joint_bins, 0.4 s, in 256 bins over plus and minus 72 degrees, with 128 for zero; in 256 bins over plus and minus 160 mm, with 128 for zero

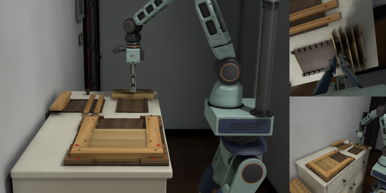R joints 3 17 -28 111 10 55 -35, 417 -191 53, 0 0 -100, 0 -100 0, 13. Torso joints 408. Base. Camera 389 1626 480, -1 -97 -25, -100 1 1

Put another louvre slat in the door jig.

128 128 128 128 128 128 128 24 128 128 128 128
